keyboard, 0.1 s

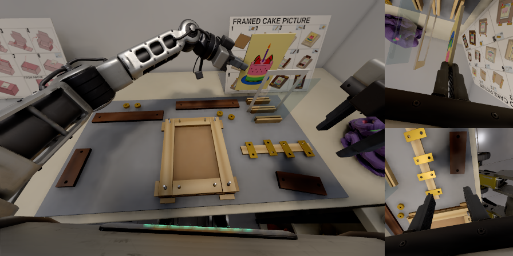R 270 203 130, -1 100 1, 5 1 -100, 48. L 175 223 437, 90 42 6, -7 1 100, 4. Base. Head 2 53. Camera 406, 0 80 60, 100 0 0

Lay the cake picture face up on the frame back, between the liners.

L> a24 r1 s5 x4
